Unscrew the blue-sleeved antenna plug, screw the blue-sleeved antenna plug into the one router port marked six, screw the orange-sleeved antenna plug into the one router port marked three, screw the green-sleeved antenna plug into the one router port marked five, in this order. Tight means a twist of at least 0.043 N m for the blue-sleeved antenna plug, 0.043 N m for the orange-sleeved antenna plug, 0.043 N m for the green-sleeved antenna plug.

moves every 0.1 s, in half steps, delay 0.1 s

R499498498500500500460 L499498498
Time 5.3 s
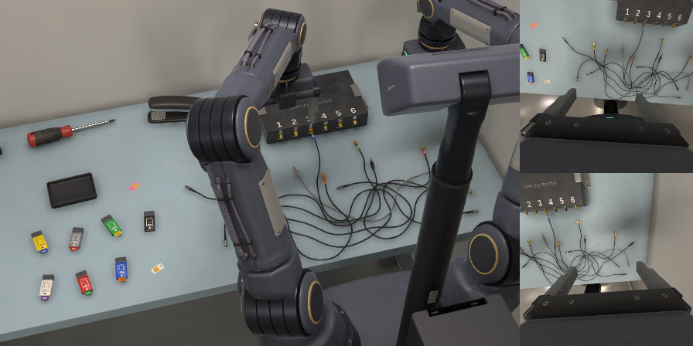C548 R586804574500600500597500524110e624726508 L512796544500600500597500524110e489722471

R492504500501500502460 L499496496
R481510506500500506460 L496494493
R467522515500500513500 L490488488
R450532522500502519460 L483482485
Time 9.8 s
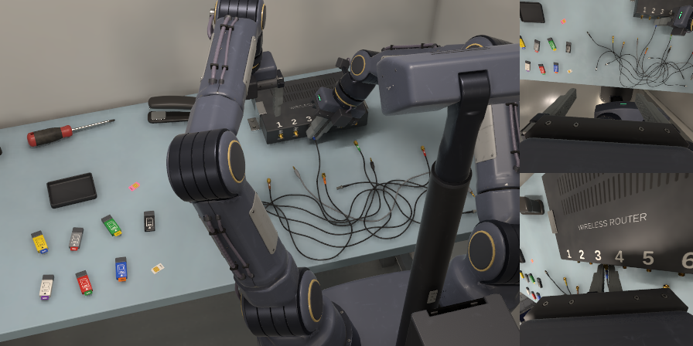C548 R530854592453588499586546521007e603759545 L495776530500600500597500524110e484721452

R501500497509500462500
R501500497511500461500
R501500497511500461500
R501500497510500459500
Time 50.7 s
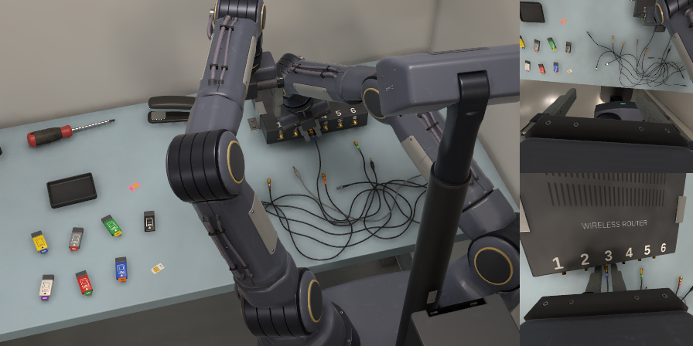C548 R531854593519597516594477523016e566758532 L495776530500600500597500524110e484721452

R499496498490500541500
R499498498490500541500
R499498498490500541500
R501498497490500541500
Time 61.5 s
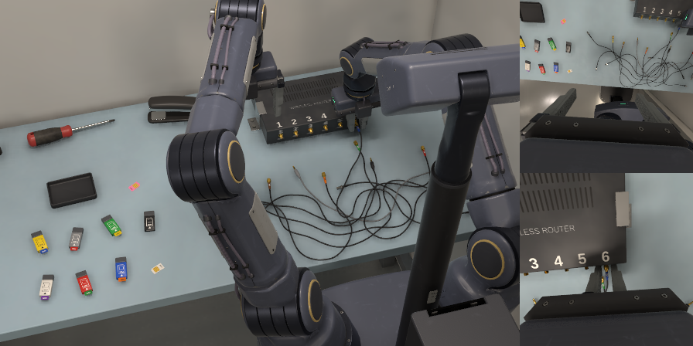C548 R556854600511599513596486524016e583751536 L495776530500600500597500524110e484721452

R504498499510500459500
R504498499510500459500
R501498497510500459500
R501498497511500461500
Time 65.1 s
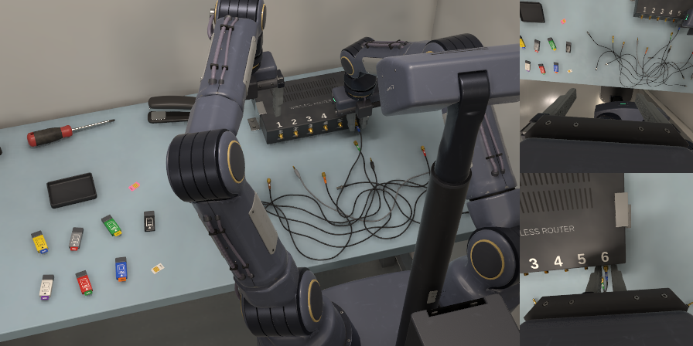C548 R556854600511598514596486524016e582751536 L495776530500600500597500524110e484721452

R503498497510500459500
R504498499511500461500
R502500499511500461500
R502498499511500461500
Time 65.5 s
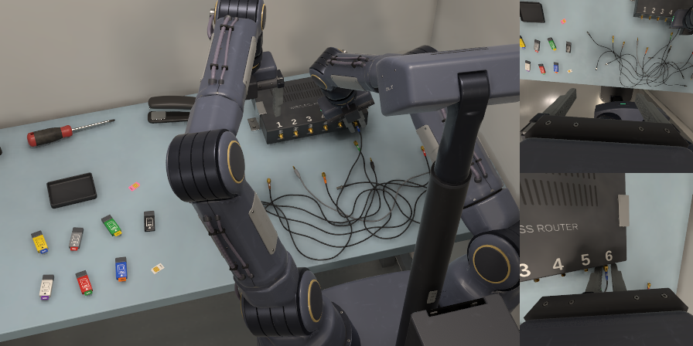C548 R557854600539590520588457522016e567757531 L495776530500600500597500524110e484721452

R502498499509500463484
R504498499506500473500
hold
R503500497497500511500
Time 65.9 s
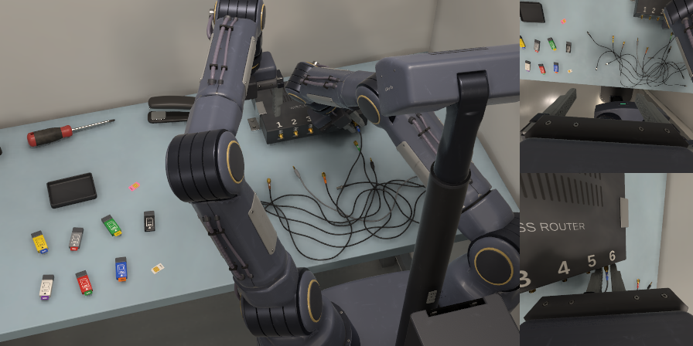C548 R557854600555580524578441520008e558763529 L495776530500600500597500524110e484721452

R501500497493500530500
R501500497490500541500
R501500497490500541500
R501500497490500541500
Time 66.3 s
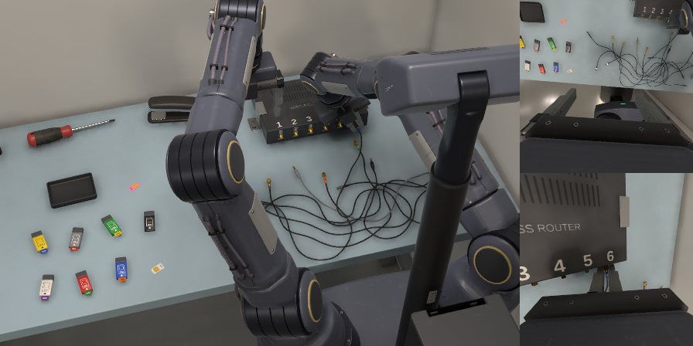C548 R557854600532593519590464523007e570755532 L495776529500600500597500524110e484721452

R501500497491500537500
R499498498489500539500
R499498498489500539500
R499498498489500539500
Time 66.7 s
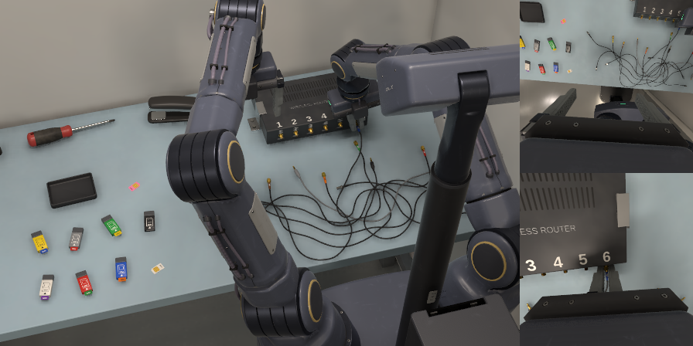C548 R556854600505599512597492524007e586751537 L495776530500600500597500524110e484721452

R501500497491500538500
R501500497491500538500
R501498497491500538500
R501498497489500539500
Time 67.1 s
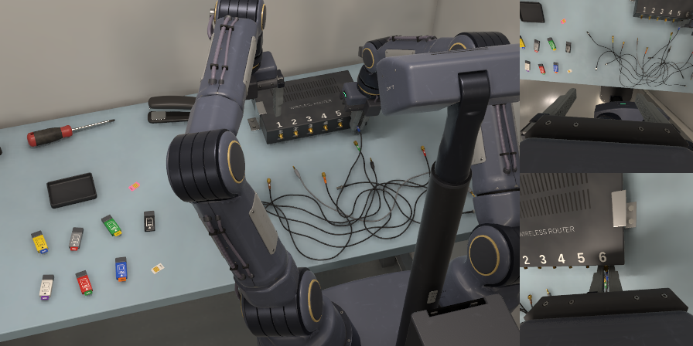C548 R556854599476597505595522524007e602752541 L495776530500600500597500524110e484721452

R501498497490500535500
R501498497494500521500
hold
R501498497500500500500
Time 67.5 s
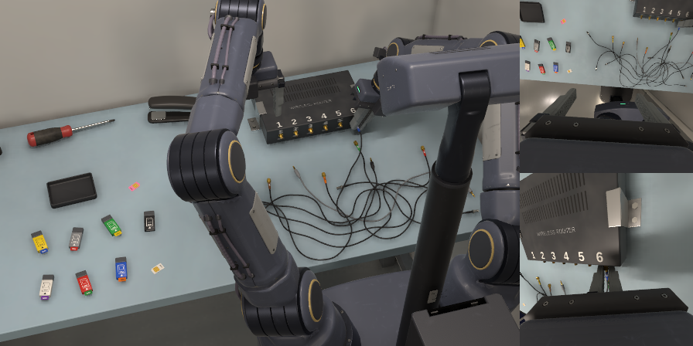C548 R556854599460592501589539523007e612755543 L495776530500600500597500524110e484721452

hold
R501498497500500500510
R501498497500500500509
R501498497501500496500
R501498497503500484500
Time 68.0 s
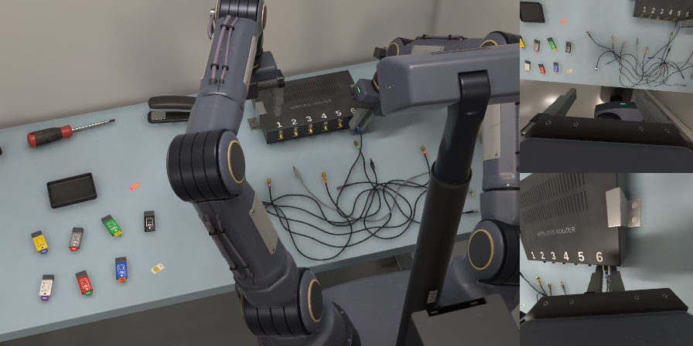C548 R556854599461592501590537522017e611755543 L495776530500600500597500524110e484721452

R499500498508500472500
R501500497510500465500
R501500497509500462500
R502498499511500461500
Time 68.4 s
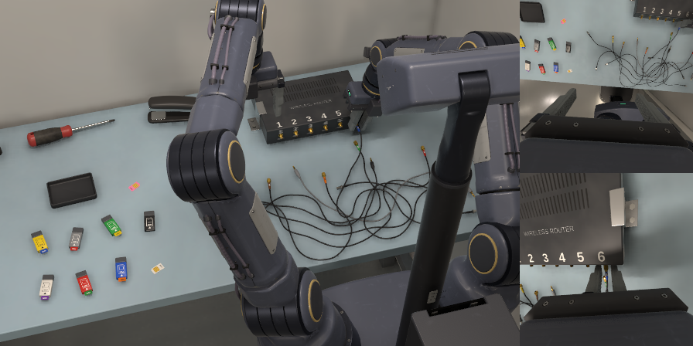C548 R556854599483598506596515524016e598751540 L495776530500600500597500524110e484721452

R502498499511500461500
R504498499510500459500
R502498499510500459500
R502498499511500461500e428518483
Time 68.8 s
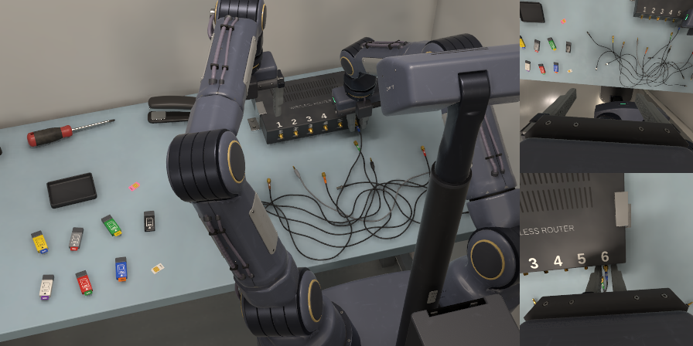C548 R556854599512598513596485524016e582751535 L495776530500600500597500524110e484721452

R504498499511500461500
R504498499511500461500
R501498497511500461500
R501498497509500462500
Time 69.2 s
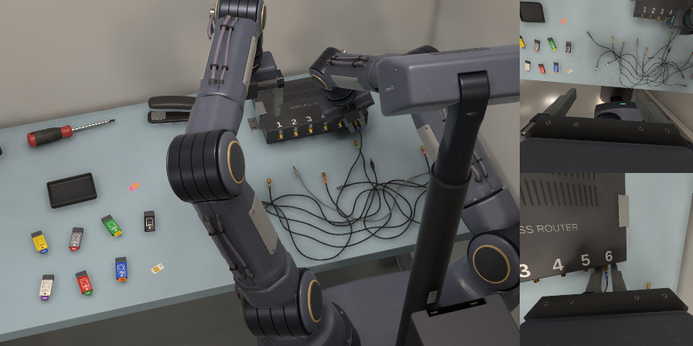C548 R557854600538590520588458522016e567757532 L495776530500600500597500524110e484721452

R504498499509500462484
R504498499507500475500
hold
R504500499497500511500
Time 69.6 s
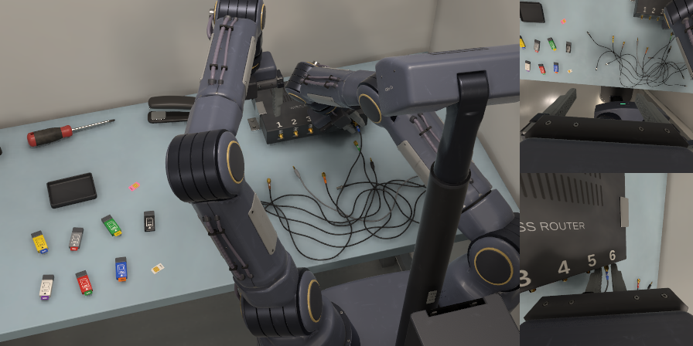C548 R557854600554580524578441520016e559763529 L495776530500600500597500524110e484721452

R501500497493500530500
R499500498491500538500
R499500498489500539500
R499500498489500539500
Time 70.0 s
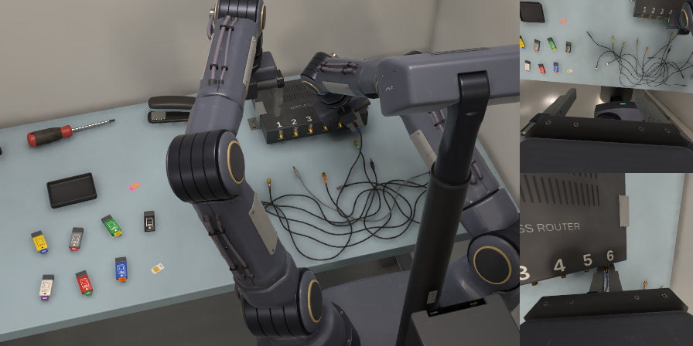C548 R557854599534592519590463523007e570755532 L495776529500600500597500524110e484721452

R499500498490500541500
R499500498492500540500
R499498498491500538500
R499500498489500539500
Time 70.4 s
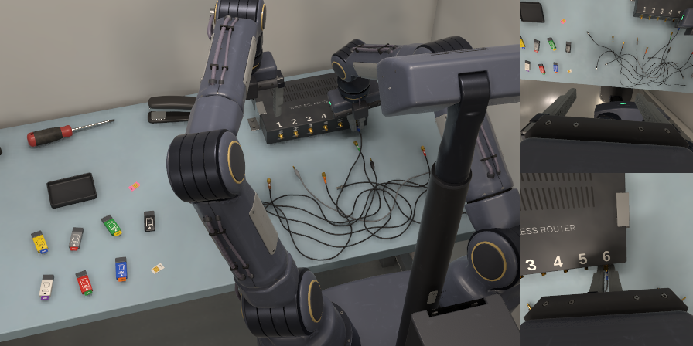C548 R556854599505599512597492524007e586751536 L495776530500600500597500524110e484721452

R499500498489500539500
R499500498491500538500
R499500498491500538500
R499498498489500539500
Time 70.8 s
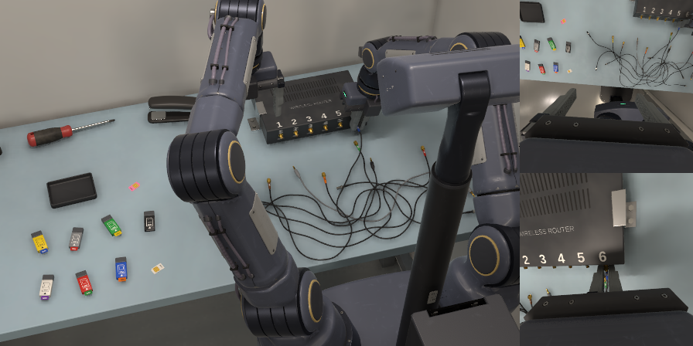C548 R556854599476597505595522524007e603752541 L495776530500600500597500524110e484721452

R499498498490500535500
R502498499495500523500
R502498499
hold
